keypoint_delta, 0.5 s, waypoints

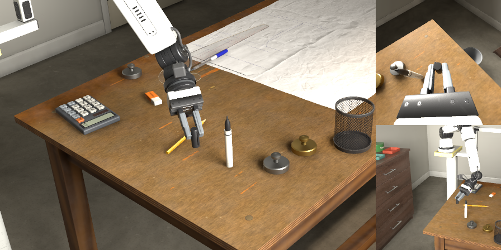R -39 675 1098, 21 56 -80, -97 1 -25, 15. Camera 777, -4 51 86, 100 8 0

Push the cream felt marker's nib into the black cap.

R505432502484498495513498503
